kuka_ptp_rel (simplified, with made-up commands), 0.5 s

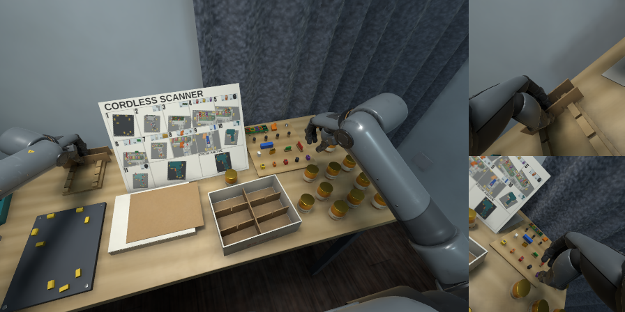R joints -2 44 6 128 38 -80 13, 514 -358 165, 8 -6 -100, 99 14 7, 18, tips 17 30 123, 25 64 124, 6 64 125, -13 40 67. L joints 53 60 -69 67 63 -31 31, 736 396 52, 9 1 -100, -100 2 -9, 7, tips 17 -35 123, 25 -59 124, 6 -59 125, -13 -40 67. Torso joints 657. Base. Camera 127 -18 610, 66 -15 -74, -22 -97 0

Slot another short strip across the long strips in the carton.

R: GRIP(18.3)
L: PTP_REL {A1 0.14, A2 -0.07, A3 0.03, A4 -0.14, A5 0.20, A6 -0.10, A7 -0.20}
L: GRIP(0.1)
L: SET_thumb({thumb_x 0.4, thumb_y -2.7, thumb_z -0.7})
L: SET_index({index_x 0.4, index_y 2.1, index_z 0.3})
L: SET_middle({middle_x 0.0, middle_y 3.1, middle_z -0.6})
